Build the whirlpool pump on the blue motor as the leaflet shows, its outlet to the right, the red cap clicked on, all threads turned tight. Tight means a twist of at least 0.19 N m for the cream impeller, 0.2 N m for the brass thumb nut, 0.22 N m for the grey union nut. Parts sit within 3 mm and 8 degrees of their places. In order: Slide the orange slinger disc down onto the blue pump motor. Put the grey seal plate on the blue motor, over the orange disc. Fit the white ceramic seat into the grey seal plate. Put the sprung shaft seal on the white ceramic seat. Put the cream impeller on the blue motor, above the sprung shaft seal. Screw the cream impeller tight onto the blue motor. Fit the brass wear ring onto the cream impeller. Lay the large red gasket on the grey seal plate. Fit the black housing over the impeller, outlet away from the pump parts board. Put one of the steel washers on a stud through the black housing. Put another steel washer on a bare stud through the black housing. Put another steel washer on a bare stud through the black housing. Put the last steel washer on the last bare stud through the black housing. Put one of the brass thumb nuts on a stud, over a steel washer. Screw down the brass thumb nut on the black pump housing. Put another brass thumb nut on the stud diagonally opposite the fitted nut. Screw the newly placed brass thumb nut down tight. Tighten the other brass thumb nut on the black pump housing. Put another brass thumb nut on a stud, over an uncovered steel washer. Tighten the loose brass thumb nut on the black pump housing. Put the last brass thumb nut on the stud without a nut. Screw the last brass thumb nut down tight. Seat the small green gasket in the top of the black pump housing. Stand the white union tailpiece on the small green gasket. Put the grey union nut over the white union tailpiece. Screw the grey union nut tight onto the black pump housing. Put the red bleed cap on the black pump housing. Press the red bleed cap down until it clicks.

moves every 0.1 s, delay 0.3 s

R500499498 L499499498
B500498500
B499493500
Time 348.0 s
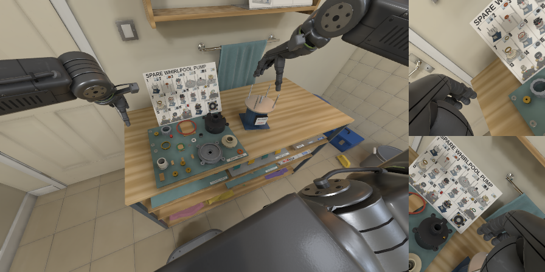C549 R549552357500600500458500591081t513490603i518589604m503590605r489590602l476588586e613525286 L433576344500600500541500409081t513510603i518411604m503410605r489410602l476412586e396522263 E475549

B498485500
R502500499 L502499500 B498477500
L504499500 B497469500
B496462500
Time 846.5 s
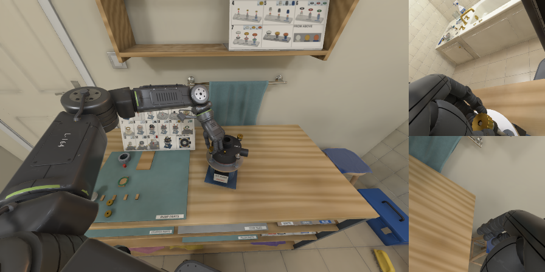C542 R619557290500600500531500595081t513490603i518589604m503590605r489590602l476588586e620532194 L507597343501600499435501576015t515474604i520445605m504448604r491464547l482465543e430544326 E518542

Lt500501500i500498500m500498500
Lt500501500i500498500m500498500
Lt500501500i500498500m500498500
L499500499501497500500m500498500
L499500500501485500500t499501500i500501500
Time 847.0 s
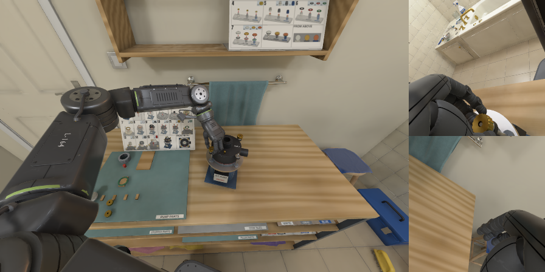C542 R619557290500600500531500595081t513490603i518589604m503590605r489590602l476588586e620532195 L507597343500600499435501576020t516477604i520444605m504446604r491464547l482465543e430544327 E518542

L498499500501471500500i500501500
L498499500500459500500e470490488
L498499499500452500500r500500501l500500501
L498499499500449500500
L498499498500448500500e476475484
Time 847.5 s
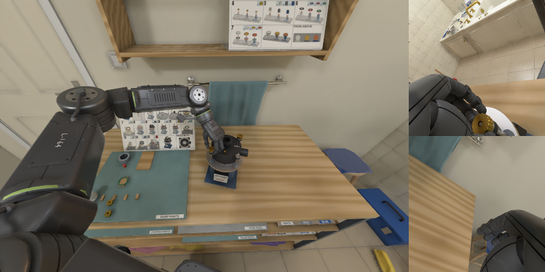C542 R619557290500600500531500595081t513490603i518589604m503590605r489590602l476588586e620532195 L507597344500600500427500568022t515478604i520443605m504444604r491464547l482465543e428544326 E518542

L499498498501448499500
L499498498501452499500
L499498498500465498500
Li499501500
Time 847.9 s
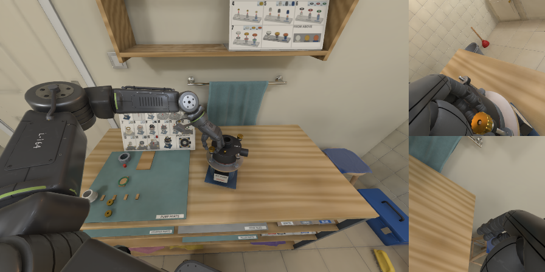C542 R619557290500600500531500595081t513490603i518589604m503590605r489590602l476588586e620532195 L507597344498600500403498522023t515478604i520443605m504443605r491464548l481465544e419539322 E518542

hold
hold
hold
hold
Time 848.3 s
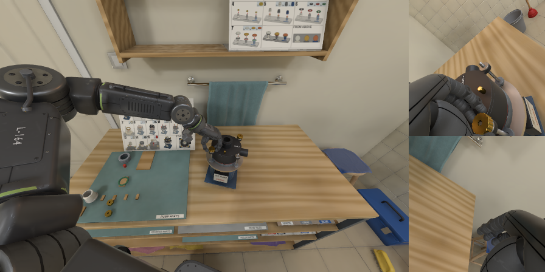C542 R619557290500600500531500595081t513490603i518589604m503590605r489590602l476588586e620532195 L507597344499600500402499480023t515478604i520442605m504443605r491464548l481465544e417530318 E518542

Lt497498501i500503500m502502501r500502508l501502506
Lt497497501i500505500m502503501
L498499499t498496500i501500500m501504500
Lt500494500i500499500m500499500
Lt501491497i499506498m500504498
